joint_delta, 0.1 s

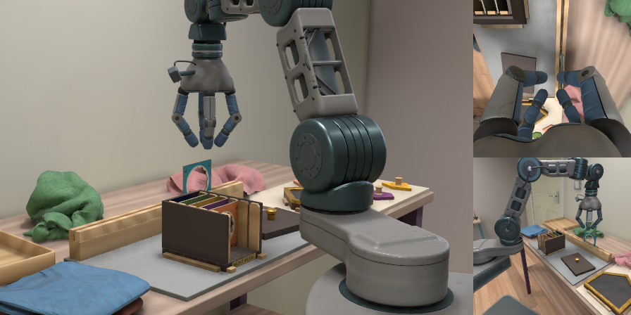R joints 53 -6 20 81 0 79 24, 445 -430 958, 0 0 -100, 35 -94 0, 30, tips 0 -25 157, 25 0 157, 0 24 157, -25 0 157. Torso joints 495. Base. Camera 62 1061 1248, 21 -96 -21, -98 -21 2

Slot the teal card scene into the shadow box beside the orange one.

R496501519487502494501501t500499500i500500499m500500500r500500500 B500500500
